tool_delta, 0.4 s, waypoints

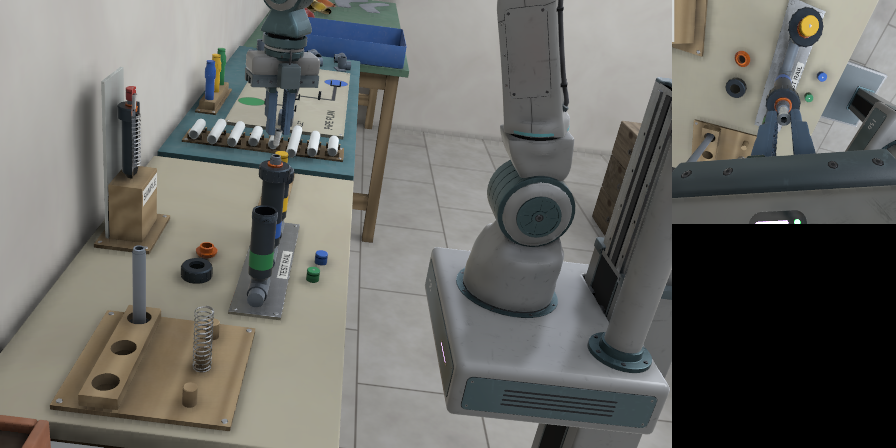R -51 387 1131, 1 100 0, 93 0 36, 14. Camera 1469, 5 44 90, 99 -12 0

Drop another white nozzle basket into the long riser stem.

R493497504500500500497
